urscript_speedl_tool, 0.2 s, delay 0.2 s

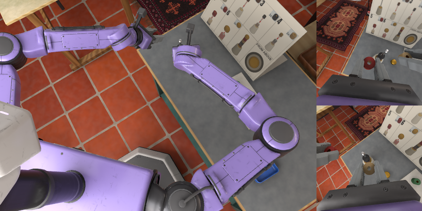R 13 853 484, -2 79 61, 100 0 3, 31. L -98 843 547, 52 72 46, 67 0 -75, 31. Base. Camera 1070, -10 95 29, 99 11 0

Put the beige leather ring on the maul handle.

speedl(in_tool([0.006, -0.002, -0.002, 0.00, 0.00, 0.00]), a=5) # right
rq_move(254) # right
speedl(in_tool([0.000, 0.000, 0.000, 0.00, 0.00, 0.00]), a=5) # left
rq_move(197) # left
set_base([0.000, 0.000, 0.00])
